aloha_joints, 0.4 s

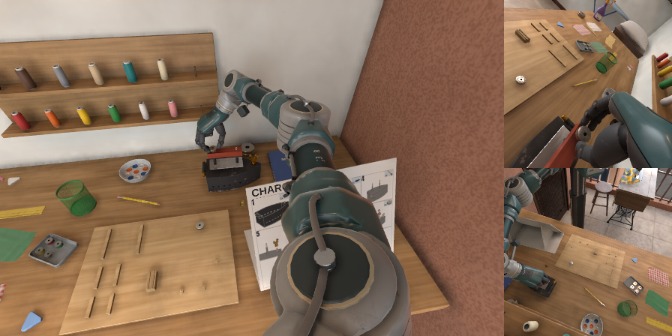R joints 65 65 -67 38 120 -78 -87, 530 -556 177, -1 -1 -100, 64 77 -1, 23, tips 15 29 124, 24 67 125, 7 67 125, -10 41 66, -22 39 59. Torso joints 782. Base. Head -60 45. Camera 95 -77 706, 36 -61 -71, -86 -51 0
[1.138, 1.142, -1.169, 0.656, 2.101, -1.353, -1.511, 0.24, 0.015, 0.029, 0.124, 0.024, 0.067, 0.125, 0.007, 0.067, 0.125, -0.010, 0.041, 0.066, -0.022, 0.039, 0.059, 0.782, 0.000, 0.000, 0.000, -1.039, 0.779]

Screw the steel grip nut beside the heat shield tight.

[1.135, 1.145, -1.169, 0.662, 2.102, -1.350, -1.508, 0.04, 0.016, 0.042, 0.121, 0.022, 0.060, 0.123, 0.006, 0.059, 0.123, -0.010, 0.041, 0.061, -0.020, 0.039, 0.054, 0.782, 0.000, 0.000, 0.000, -1.039, 0.780]
